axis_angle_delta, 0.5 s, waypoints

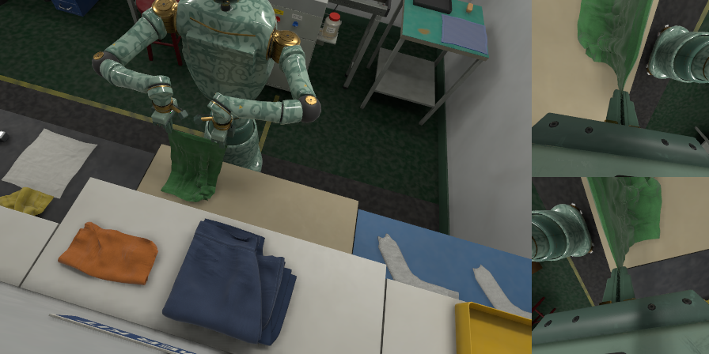R 451 -102 235, 7 0 -100, 100 0 7, 3. L 449 115 233, 6 0 -100, -100 -1 -6, 3. Base. Camera 1037 349 1198, -46 -3 -89, -26 96 10

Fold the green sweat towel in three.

right position: -3.4 -0.1 -4.0; rotation: -0.01 1.00 0.02 5.9; gripper: 0.1
left position: -3.4 0.0 -3.9; rotation: -0.01 1.00 -0.01 5.8; gripper: 0.1
base: 0.0 0.0 0.0
